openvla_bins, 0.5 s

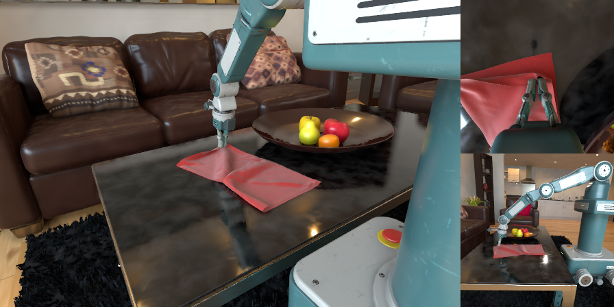R -26 -33 900, -5 83 56, 78 -32 54, 2. Base. Camera 790, -5 -92 -38

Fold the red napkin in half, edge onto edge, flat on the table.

128 128 127 128 128 128 66 128 128 128
